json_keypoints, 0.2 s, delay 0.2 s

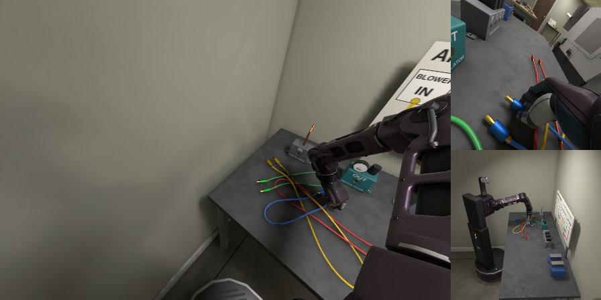R 356 -428 23, 5 -13 -99, -95 -32 0, 9, tips 13 29 104, 20 52 106, 5 49 104, -8 34 50, -18 34 44. Base. Head -7 43. Camera 134 -13 538, 72 -9 -69, -12 -99 0
{"arm": {"points": [349.8, -412.2, 141.4, 369.4, -423.0, 22.6, 341.9, -432.4, 22.5], "thumb": [12.5, 28.5, 104.0], "index": [19.8, 51.8, 105.8], "middle": [4.8, 48.5, 104.3], "ring": [-8.0, 33.9, 49.5], "little": [-18.0, 33.9, 44.4]}, "base": [0.0, 0.0, 0.000], "head": [-0.123, 0.756]}

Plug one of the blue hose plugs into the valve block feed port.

{"arm": {"points": [299.6, -449.2, 184.7, 316.9, -460.0, 66.0, 298.5, -467.9, 65.8], "thumb": [14.7, 44.9, 98.3], "index": [18.2, 41.5, 102.5], "middle": [4.6, 41.5, 101.1], "ring": [-8.0, 34.9, 47.5], "little": [-17.8, 34.2, 44.1]}, "base": [0.1, 0.0, 0.000]}
